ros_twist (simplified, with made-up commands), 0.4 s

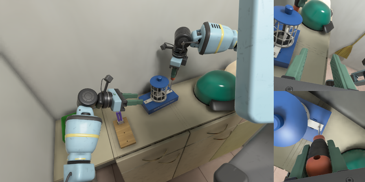R 591 -183 190, 10 -2 -99, 52 -85 7, 31. L 534 93 219, -23 -90 -36, -96 15 24, 44. Base. Camera 168 308 690, 61 -36 -71, -56 -83 -6

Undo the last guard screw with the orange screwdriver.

right_twist: {linear: {x: 0.001, y: 0.000, z: 0.000}, angular: {x: -0.18, y: 0.04, z: 1.90}}
right_gripper: {position: 0.000}
left_twist: {linear: {x: 0.000, y: 0.000, z: 0.000}, angular: {x: 0.00, y: 0.00, z: 0.00}}
left_gripper: {position: 0.044}
cmd_vel: {linear: {x: 0.000, y: 0.000}, angular: {z: 0.000}}
